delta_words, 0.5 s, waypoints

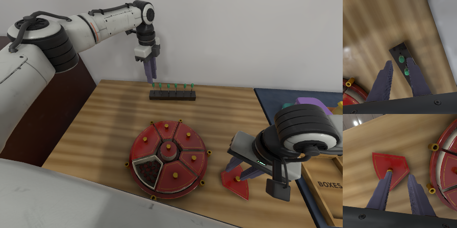R 203 433 113, -1 100 1, -84 -1 54, 34. L -94 388 529, 0 100 0, 37 0 93, 30. Base. Head 14 52. Camera 1273, 0 78 62, 100 0 0

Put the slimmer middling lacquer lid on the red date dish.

R right 23 down 16 near 9 ccw 6 tipright 1 open 1 L left 1 up 1 tipaway 0 B500500500
